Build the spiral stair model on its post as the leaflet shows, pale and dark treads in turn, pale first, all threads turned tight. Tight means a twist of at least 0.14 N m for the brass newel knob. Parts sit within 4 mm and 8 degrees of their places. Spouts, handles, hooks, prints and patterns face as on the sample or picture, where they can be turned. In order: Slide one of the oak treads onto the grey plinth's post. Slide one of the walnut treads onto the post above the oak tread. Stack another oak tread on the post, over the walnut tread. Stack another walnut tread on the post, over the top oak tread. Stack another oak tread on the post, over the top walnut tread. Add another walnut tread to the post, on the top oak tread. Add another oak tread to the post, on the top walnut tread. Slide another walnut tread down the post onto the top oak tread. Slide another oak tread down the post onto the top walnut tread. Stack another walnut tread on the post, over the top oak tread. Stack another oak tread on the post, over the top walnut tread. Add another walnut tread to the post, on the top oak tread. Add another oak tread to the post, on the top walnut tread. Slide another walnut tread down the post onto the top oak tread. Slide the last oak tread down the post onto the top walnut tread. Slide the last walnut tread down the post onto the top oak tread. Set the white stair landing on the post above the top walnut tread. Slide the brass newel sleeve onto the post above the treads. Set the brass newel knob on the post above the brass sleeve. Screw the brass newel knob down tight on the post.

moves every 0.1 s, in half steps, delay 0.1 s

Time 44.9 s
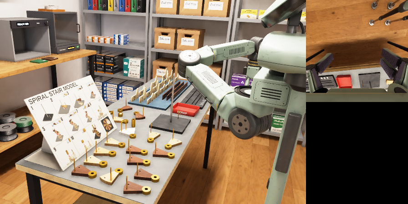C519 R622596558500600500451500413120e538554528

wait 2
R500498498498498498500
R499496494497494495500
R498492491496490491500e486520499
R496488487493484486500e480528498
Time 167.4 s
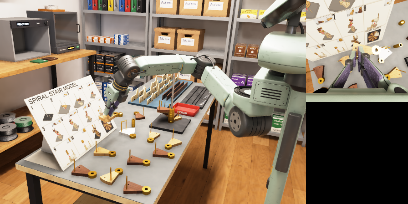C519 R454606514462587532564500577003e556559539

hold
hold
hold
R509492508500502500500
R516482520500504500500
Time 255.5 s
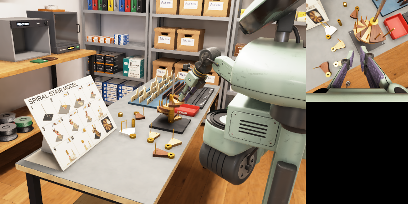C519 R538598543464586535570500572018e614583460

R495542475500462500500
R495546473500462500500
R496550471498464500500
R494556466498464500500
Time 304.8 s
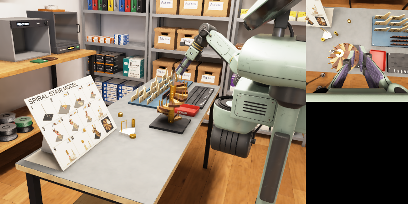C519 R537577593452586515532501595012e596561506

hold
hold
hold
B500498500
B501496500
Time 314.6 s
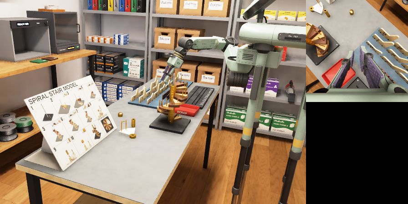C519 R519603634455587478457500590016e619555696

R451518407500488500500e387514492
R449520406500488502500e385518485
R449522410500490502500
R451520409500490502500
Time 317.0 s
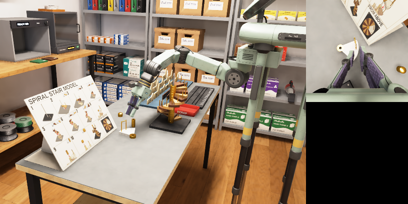C519 R475626556461587469438500578016e543567653

R482548480
R481544482
R484534487
R489522492
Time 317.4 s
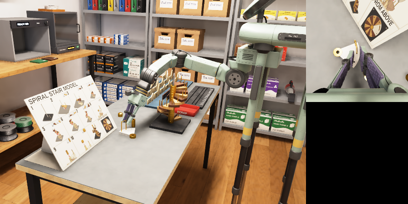C519 R471635552461587469438500579016e540572649

R495516495
R496508497
hold
hold
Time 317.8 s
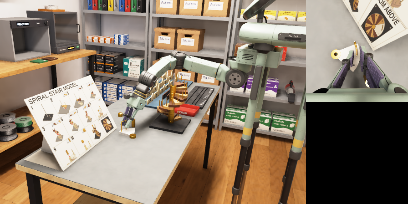C519 R470637551461587469438500578016e539573648

R500500500500500500484
hold
hold
hold
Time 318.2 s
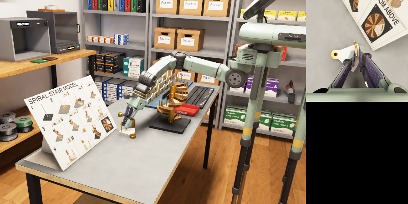C519 R470637551461587469438500578004e539573648

hold
hold
hold
hold
R500486500
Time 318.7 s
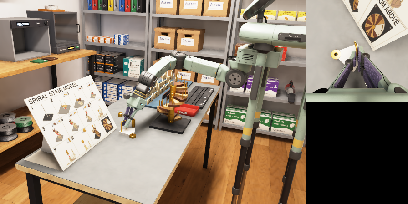C519 R470637551461587469438500578003e539573648

R500468500
R504444503
R506426509500502500500
R513410519500504500500
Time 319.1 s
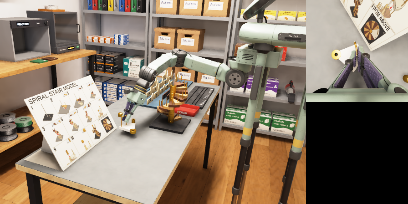C519 R471627552461587469438500579003e541568649

R521400529500508500500
R531402539500508500500
R536408544500510500500
R543412549498512498500e534480544
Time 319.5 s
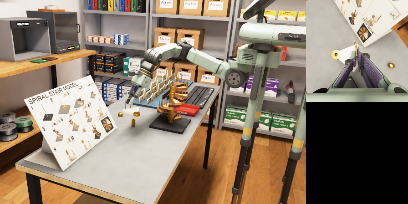C519 R477606560458586472443499582003e548556655

R548414554498512498500e533494547
R551422559500512498500e531504547
R553424560500514500500e537492542
R558428558500516500500e543482541
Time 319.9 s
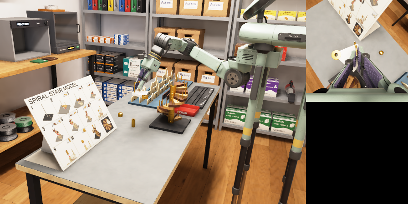C519 R488588572456586476452500587003e556555666

R560430557500516498500e534492535
R562428559500518498500e534494533
R562430559500520498500
R562432555500522498500
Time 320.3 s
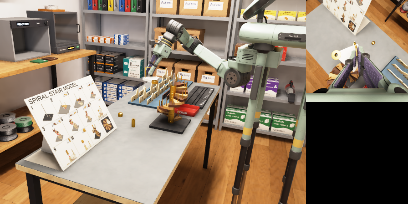C519 R502572585453586482463500593003e565552673

R563432551500522498500
R557448544500518498500
R550464536500514500500
R536480524500510500500
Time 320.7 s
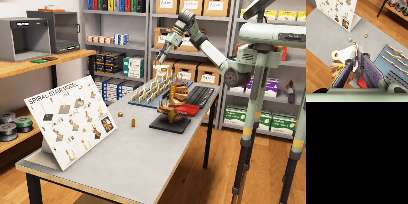C519 R514561594451586488476500597003e575545678

R524490513
hold
R502500502
hold
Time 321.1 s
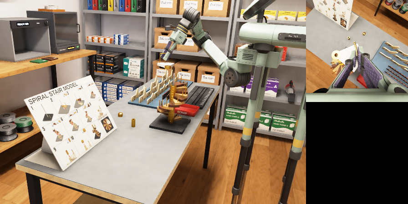C519 R517560596451587489478500598003e577544679

hold
hold
R511502498498502500500
R521508498
R531512498500504500500
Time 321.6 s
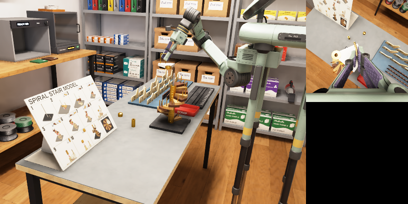C519 R520560596451587489479500598003e578545679

R535516497e507504507
R531518496498502500500
R523522496498502500500
R512520500
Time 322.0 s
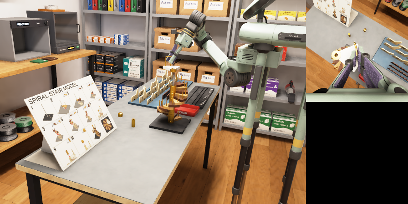C519 R526565595451586490481500598003e580546681

R502516498
R500508500
R500502500
hold
